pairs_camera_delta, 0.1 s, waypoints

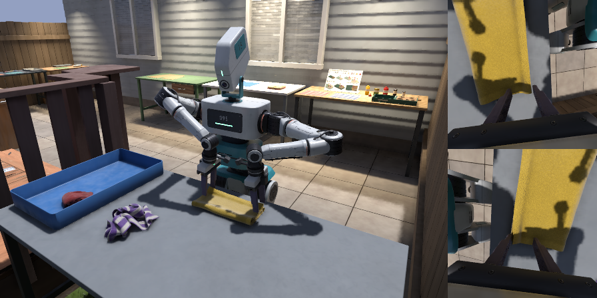R -72 191 1419, -5 85 52, -53 42 -74, 58. L 152 241 1287, 13 87 47, 51 -47 72, 57. Base. Camera 739, -1 -93 -37

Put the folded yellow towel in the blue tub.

R: position x=+18 y=-17 z=+23 rotation rx=+0.0 ry=+0.0 rz=-0.1 | L: position x=+17 y=-17 z=+24 rotation rx=-0.1 ry=-0.1 rz=+0.4 grip=+2 | base forward=+0 left=+0 turn_left=+0.0
